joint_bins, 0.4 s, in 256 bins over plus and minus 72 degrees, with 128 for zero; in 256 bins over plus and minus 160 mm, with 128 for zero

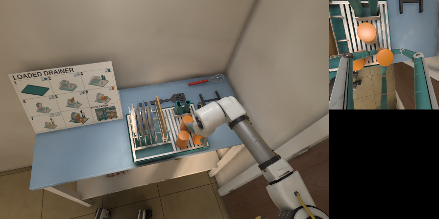R joints 129 82 -121 112 -98 81 -40, 496 -416 91, 27 -11 -96, -34 -94 1, 48, tips 0 -30 199, 27 15 199, -26 15 199. Torso joints 305. Base. Camera 100 -231 899, 54 -2 -84, 4 -100 5

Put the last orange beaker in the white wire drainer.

128 128 128 128 128 128 128 50 128 121 130 139 135 132 118 134 132 128 128 128 128
